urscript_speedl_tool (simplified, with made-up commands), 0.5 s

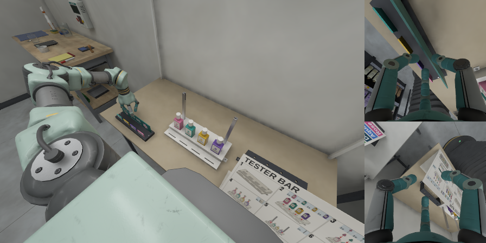R 553 299 -119, 0 100 -1, -95 0 32, 61, tips 0 -28 147, 38 22 146, -38 22 147. L -317 581 569, -2 100 -3, 62 3 79, 30, tips 0 23 147, 19 -11 147, -20 -11 147. Base. Head 38 50. Camera 1517, 0 76 64, 100 0 0

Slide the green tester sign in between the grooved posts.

right: speedl(in_tool([0.000, 0.000, 0.000, 0.00, 0.00, 0.00]), a=5)
right: rq_move(146)
right: set_thumb([0.000, 0.000, 0.000])
right: set_index([0.000, 0.000, 0.000])
right: set_middle([0.000, 0.000, 0.000])
left: speedl(in_tool([0.000, 0.005, 0.069, 0.00, 0.00, 0.00]), a=5)
left: rq_move(202)
left: set_thumb([0.000, 0.000, 0.000])
left: set_index([0.000, 0.000, 0.000])
left: set_middle([0.000, 0.000, 0.000])
set_base([0.000, 0.000, 0.000])
set_head([0.00, 0.00])
